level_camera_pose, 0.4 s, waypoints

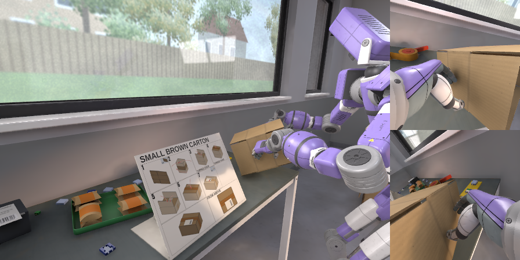R 409 331 1256, -19 58 -79, -92 18 36, 55, tips 13 12 124, 20 83 125, 4 82 126, -12 82 122. L 349 331 972, 44 71 54, 78 0 -63, 53, tips 15 -12 124, 20 -79 125, 4 -82 126, -12 -83 122. Base. Camera 477, 0 22 98, 100 -2 0
R602583564481558421408518536055t500500500i500500500m500500500r500500500 L587583493544571554578500437053t500500500i500500500m500500500r500500500 B500500500

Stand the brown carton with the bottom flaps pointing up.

R599578559495545411423555532055t504500501i502498501 L583577489544570556579500438058i503491500
